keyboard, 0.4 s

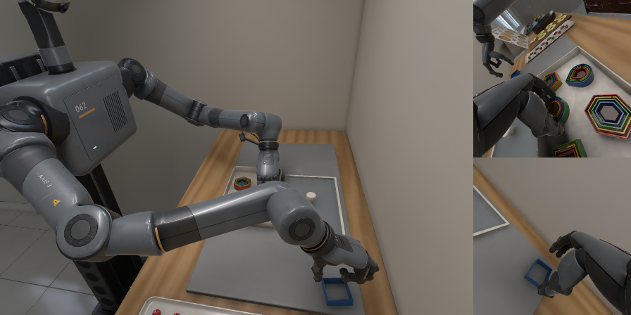R 172 521 348, 0 100 0, 100 0 3, 71, tips 16 3 124, 28 90 125, 6 91 125, -13 40 66. L 45 566 691, 1 100 0, 10 0 99, 56, tips 16 -10 124, 27 -82 125, 6 -82 125, -13 -42 57. Base. Camera 606, -5 53 85, 100 9 0

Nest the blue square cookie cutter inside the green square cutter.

R> f6 e1 L> r26 w1 z14 thumb 0 7 0 index 1 -6 0 middle 0 -7 0 ring 0 1 6
